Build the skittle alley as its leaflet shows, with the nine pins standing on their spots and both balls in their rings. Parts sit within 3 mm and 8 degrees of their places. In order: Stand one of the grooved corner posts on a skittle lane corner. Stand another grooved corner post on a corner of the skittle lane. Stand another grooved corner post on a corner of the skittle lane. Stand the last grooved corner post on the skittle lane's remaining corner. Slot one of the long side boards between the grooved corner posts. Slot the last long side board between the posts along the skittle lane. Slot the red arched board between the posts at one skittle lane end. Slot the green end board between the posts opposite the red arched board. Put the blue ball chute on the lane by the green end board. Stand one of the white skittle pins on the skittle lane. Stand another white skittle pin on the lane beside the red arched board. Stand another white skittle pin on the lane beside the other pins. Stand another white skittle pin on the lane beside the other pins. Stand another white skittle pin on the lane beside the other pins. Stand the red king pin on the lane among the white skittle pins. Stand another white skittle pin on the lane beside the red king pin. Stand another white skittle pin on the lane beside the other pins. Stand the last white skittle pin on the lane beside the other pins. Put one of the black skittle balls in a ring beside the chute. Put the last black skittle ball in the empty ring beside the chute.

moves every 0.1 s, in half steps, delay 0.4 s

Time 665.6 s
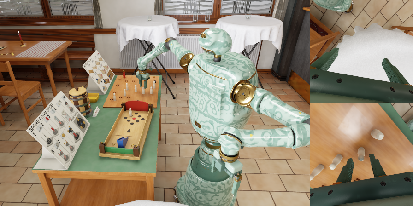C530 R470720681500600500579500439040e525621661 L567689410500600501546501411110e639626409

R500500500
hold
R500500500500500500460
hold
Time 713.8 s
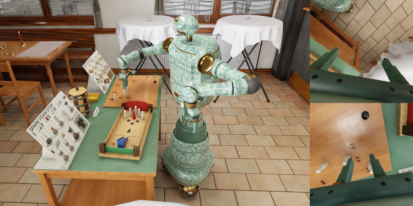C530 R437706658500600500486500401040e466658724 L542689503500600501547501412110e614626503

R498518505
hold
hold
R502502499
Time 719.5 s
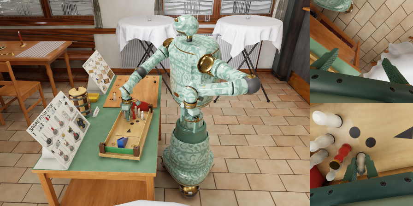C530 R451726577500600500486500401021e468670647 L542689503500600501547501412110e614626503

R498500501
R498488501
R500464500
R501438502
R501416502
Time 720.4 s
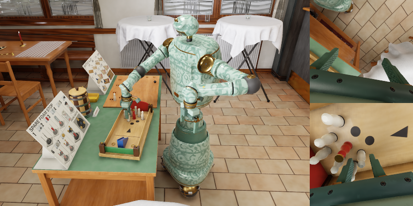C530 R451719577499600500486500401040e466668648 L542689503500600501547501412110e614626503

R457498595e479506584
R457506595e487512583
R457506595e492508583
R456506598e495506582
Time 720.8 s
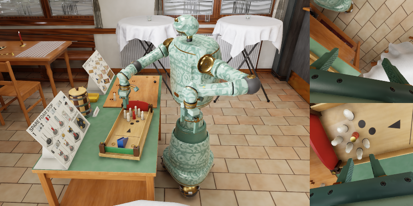C530 R447703585499600499486499401040e458661656 L542689503500600501547501412110e614626503

R456506598e499504580
R457508595e503502575
R457506595e506500571
R457506595e510500570
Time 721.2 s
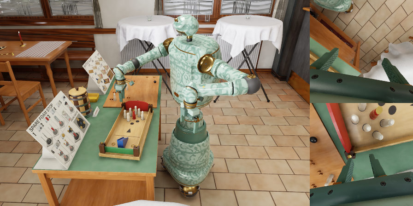C530 R437703605499600499486499401040e455663674 L542689503500600501547501412110e614626503

R457506595e513498563
R456506593e514496561
R460512587e515498551
R467522574e516506539
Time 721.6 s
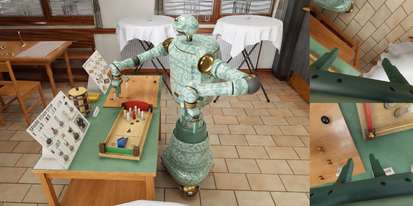C530 R428705626500600499486499401040e455663692 L542689503500600501547501412110e614626503

R474530554
R488536529
R495526512
R499512503
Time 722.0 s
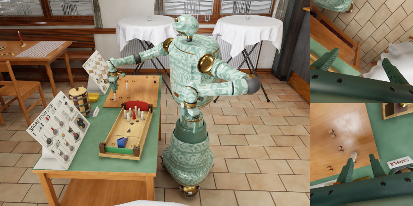C530 R418707646500600499486499401040e459663705 L542689503500600501547501412110e614626503

hold
hold
hold
R501498502
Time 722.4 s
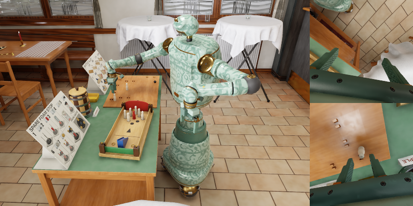C530 R415714654500600500486500401040e461666709 L542689503500600501547501412110e614626503

R501500502
R500512500
R499528498
R500550500
R500564500
R500556500
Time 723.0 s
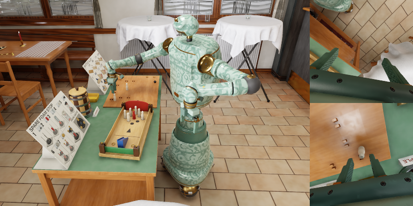C530 R414714654500600500486500401040e461666709 L542689503500600501547501412110e614626503

R500538500
R500518500
hold
hold
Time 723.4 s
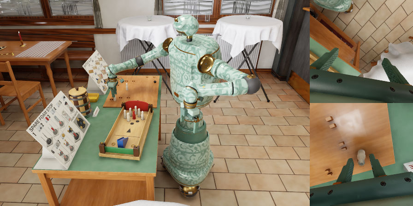C530 R414724654500600500486500401040e463670707 L542689503500600501547501412110e614626503

hold
R501500502500500500460
hold
hold
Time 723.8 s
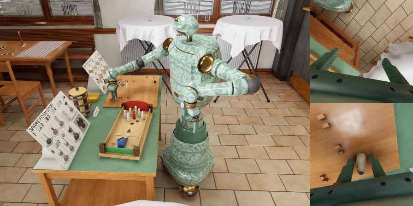C530 R414730654500600500486500401040e464673706 L542689503500600501547501412110e614626503

hold
R500486500
R500464500
R506442490
R517428468
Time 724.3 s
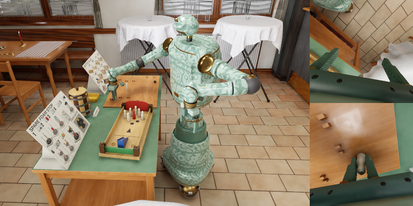C530 R414730654500600500486500401021e464673706 L542689503500600501547501412110e614626503

R527432445
R539448423
R545460413e481494447
R545464410
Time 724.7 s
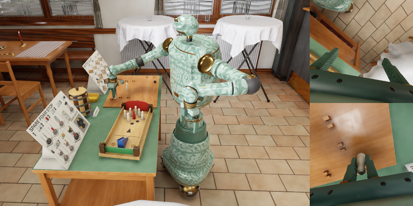C530 R415723653499600500486500401020e463670707 L542689503500600501547501412110e614626503

R545466410
R545468410
R546474408
R548482407e493494422
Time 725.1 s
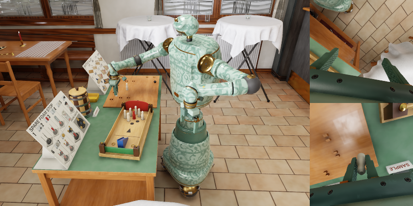C530 R422711638500600500486500401020e459666700 L542689503500600501547501412110e614626503

R548490407e500500419
R547494405e505498416
R545496406e512496415
R548496407e516496415
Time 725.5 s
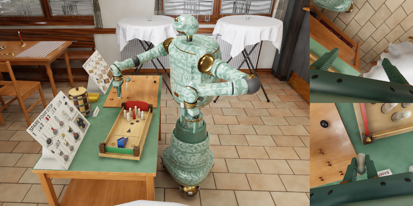C530 R432704618500600500486500401020e454663685 L542689503500600501547501412110e614626503

R550498406e522494414
R548500407e529494413
R544512411e538500417
R542534417
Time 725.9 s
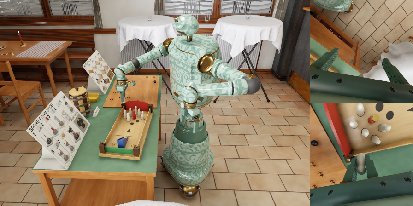C530 R442703597500600501486501401020e456662667 L542689503500600501547501412110e614626503

R531556439
R516574467
R503572489
R500556500
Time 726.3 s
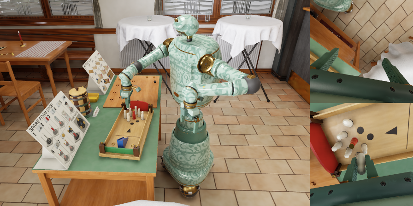C530 R453704577500600501486501401020e462661647 L542689503500600501547501412110e614626503

R499536503
R499516503500500500500
hold
hold
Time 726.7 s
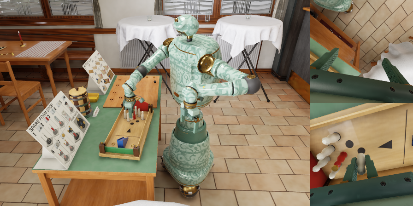C530 R457717568500600501486501401020e470665639 L542689503500600501547501411110e614626503

R501510502
R500520500
R500518500
R501514502
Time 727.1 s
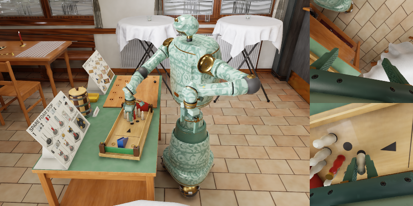C530 R457722568500600500486500401020e471667639 L542689503500600501547501412110e614626503

hold
hold
hold
R500502500500500500520
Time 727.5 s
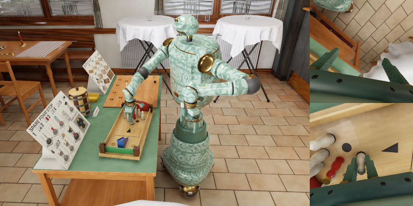C530 R457725568500600500486500401020e472668639 L542689503500600501547501412110e614626503

hold
hold
hold
R501486502
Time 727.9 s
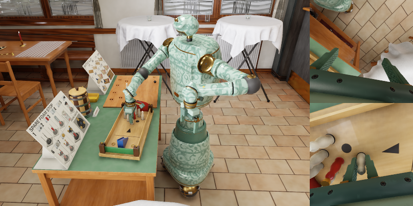C530 R457726568500600500486500401020e472669639 L542689503500600501547501412110e614626503

R501464502
R501436502
R499414503
R497410520
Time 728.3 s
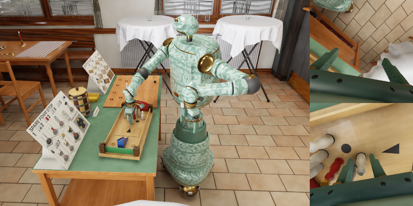C530 R458726568500600500486500401040e472669639 L542689503500600501547501412110e614626503

R493422551
R487448579
R483480597
R483498604
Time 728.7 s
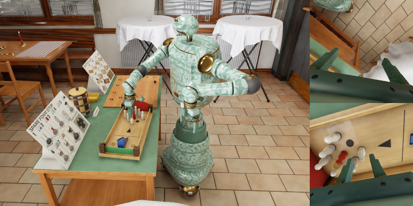C530 R457711569499600500486500401040e469665640 L542689503500600501547501412110e614626503

R483504606e475510599
R482504607e483510601
R483504606e490506600
R482504607e495502602
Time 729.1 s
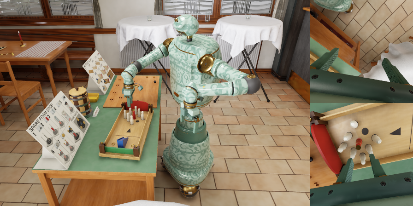C530 R454702586499600499486499401040e459662655 L542689503500600501547501411110e614626503

R483504606e503500600
R483504606e510498601
R482504607e516496600
R482506607e523492599
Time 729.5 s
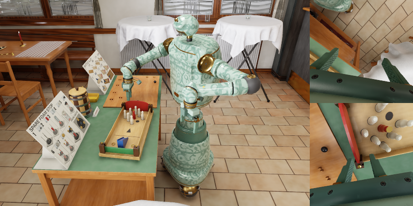C530 R450703609499600499486499401040e455664677 L542689503500600501547501412110e614626503

R482506607e528488596
R482504607e536484594
R483502606e539478590
R483502606e543472586
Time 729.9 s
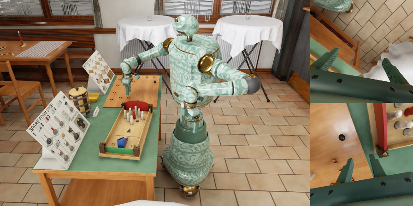C530 R446704632499600499486499401040e457664699 L542689503500600501547501412110e614626503

R483504604
R481504605
R483504604
R483502604
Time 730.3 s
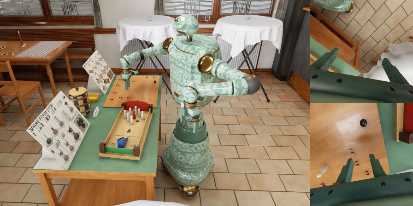C530 R442705655500600500486500401040e465661720 L542689503500600501547501412110e614626503

R481502605
R483508597
R486518584
R490528562
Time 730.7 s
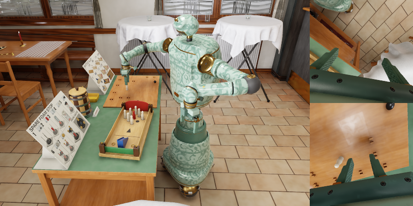C530 R438706678500600500486500401040e475651738 L542689503500600501547501412110e614626503

R493534533
R498528513
R500514504
hold
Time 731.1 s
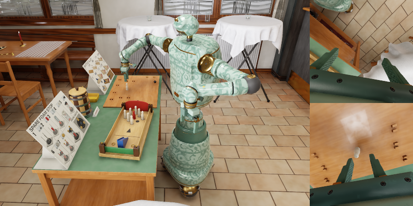C530 R434709698500600500486500401040e483634747 L542689503500600501547501412110e614626503

R502498499
hold
R500506500
R500520500
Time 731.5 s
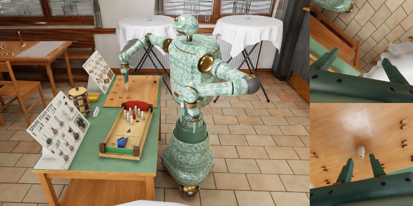C530 R434714701500600500486500401040e483633747 L542689503500600501547501412110e614626503

R501540502
R501560502
R500562500
R500550500
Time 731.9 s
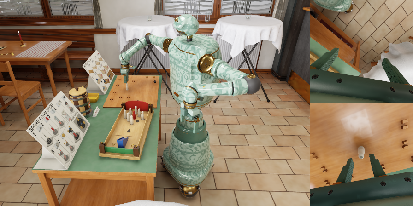C530 R434715701500600500486500401040e483633747 L542689503500600501547501412110e614626503

R500530500
hold
hold
hold
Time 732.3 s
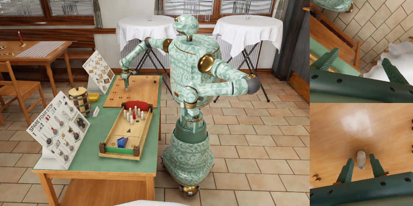C530 R434727701501600500486500401040e482641746 L542689503500600501547501412110e614626503

hold
R500500500500500500460
hold
hold
hold
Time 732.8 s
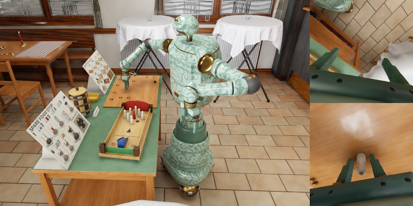C530 R434730701500600500486500401040e482644745 L542689503500600501547501412110e614626503

R501494502
R501476502
R503454496
R508434476
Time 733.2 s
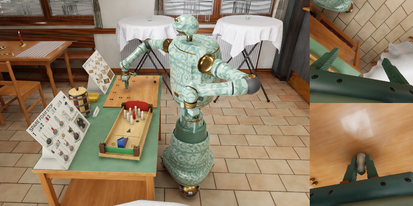C530 R434730701500600500486500401021e482644745 L542689503500600501547501412110e614626503

R513428452
R519446429
R524468408
R526478398
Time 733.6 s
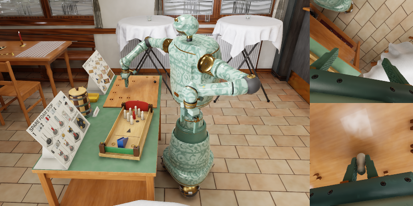C530 R434723700500600500486500401020e482640746 L542689503500600501547501412110e614626503

R526480398
R526480398
R526480398
R527482397
